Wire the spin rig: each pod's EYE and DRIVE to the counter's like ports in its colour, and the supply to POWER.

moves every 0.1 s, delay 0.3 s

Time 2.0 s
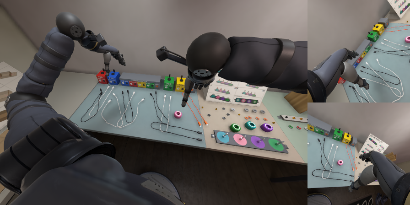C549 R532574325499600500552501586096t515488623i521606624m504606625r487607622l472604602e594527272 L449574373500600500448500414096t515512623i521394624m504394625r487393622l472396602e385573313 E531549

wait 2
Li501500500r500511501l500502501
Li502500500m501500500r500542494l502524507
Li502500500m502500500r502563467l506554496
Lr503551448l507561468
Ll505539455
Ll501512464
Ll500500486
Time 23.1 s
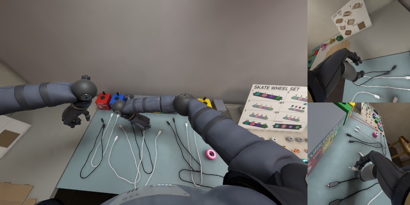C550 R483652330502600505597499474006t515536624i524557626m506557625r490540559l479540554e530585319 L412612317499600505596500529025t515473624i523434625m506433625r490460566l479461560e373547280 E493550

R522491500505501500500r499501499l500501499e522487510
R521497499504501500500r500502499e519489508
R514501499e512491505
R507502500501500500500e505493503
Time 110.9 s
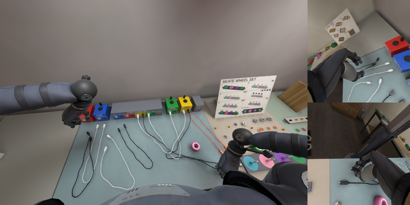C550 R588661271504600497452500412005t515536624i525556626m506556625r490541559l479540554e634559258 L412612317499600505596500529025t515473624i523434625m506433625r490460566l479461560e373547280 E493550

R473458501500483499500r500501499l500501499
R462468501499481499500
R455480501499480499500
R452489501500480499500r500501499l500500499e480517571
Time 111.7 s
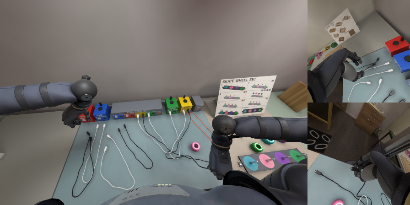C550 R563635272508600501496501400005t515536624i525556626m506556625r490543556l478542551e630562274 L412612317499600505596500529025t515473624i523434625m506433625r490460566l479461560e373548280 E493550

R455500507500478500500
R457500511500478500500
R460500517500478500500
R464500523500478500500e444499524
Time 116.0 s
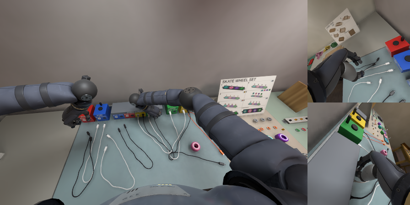C550 R498661355501600501600499495005t514536624i525556626m506557625r490543556l478542551e535580323 L412612317499600505596500529025t515473624i523434625m506433625r490460566l479461560e373548280 E493550

R497499515501506501500e489506496
R496500514501506501500
R497500514502505500500
R497500515502506500500
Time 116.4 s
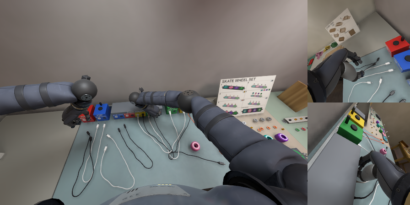C550 R497662357501600501599499489005t513537624i525557626m505558625r490543556l478542551e533583322 L412612317499600505596500529025t515473624i523434625m506433625r490460566l479461560e373548280 E493550

R496501517502506501500e484504494
R497501518502502501500
R498501518502498500500
R497500519501501500500 L498503506
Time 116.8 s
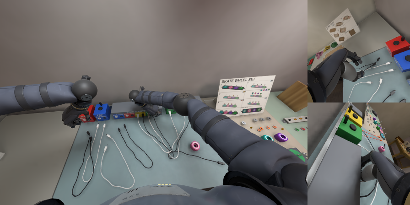C550 R496662359501600500598499482005t510539623i525558626m505560626r490543556l478542551e528585321 L412612318499600506596500529025t515473624i523434625m506433625r490460566l479461560e373548281 E493550

R496499519501506500500
R497498520501504500500
hold
R497499520500500500500
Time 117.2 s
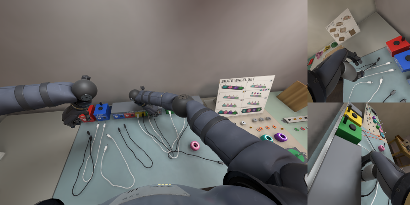C550 R496662360501600501598499479004t508542622i525559626m504563627r490543556l478542551e527586321 L412611318498600506596500529025t515473624i523434625m506433625r490460566l479461560e373548282 E493550

hold
R498504506499500500500
hold
hold
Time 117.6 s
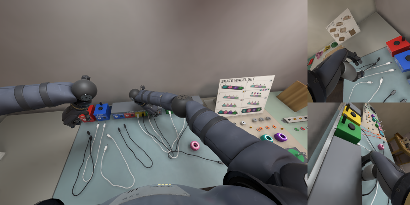C550 R496662361500600501597500476003t507543622i525559626m504564627r490543556l478542551e526586321 L411611318498600506596500529025t515473624i523434625m506433625r490460566l479461560e372548282 E493550

hold
hold
R497503508
R497503507
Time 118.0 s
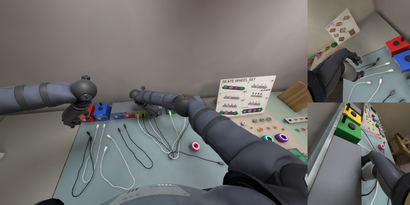C550 R496662359500600501597501477004t509542622i525559626m505563627r490543556l478542551e530586320 L412612317499600506596500529025t515473624i523434625m506433625r490460566l479461560e373548281 E493550

R498502506
R498502505
R498502504
R499502504
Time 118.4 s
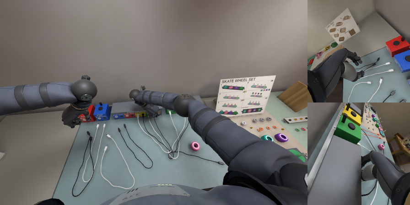C550 R496662359500600501597500477004t509542623i525559626m505563627r490543556l478542551e529586320 L412612317499600506596500529025t515473624i523434625m506433625r490460566l479461560e373548281 E493550

R499501503
R499501502
R499500502
R500500501
